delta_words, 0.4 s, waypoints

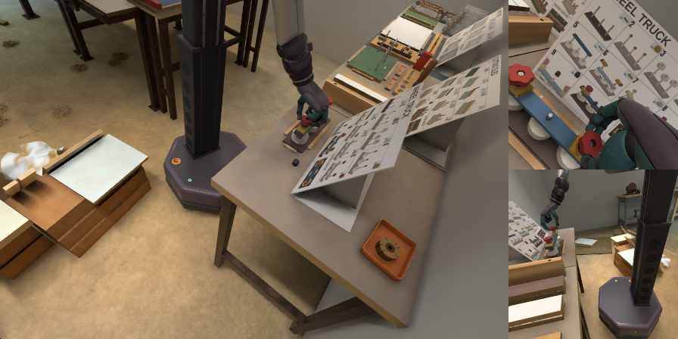R 257 488 607, 1 100 3, 91 0 -41, 31, tips 12 22 124, 24 67 125, 6 69 125, -10 43 56, -22 42 51. Base. Camera 1412, 13 78 61, 99 -17 0

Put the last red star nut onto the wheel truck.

R left 3 near 2 tipnear 1 cw 61 tipleft 1 close 15t508523494i499491497m500490497r500500500l500500500 B500500500
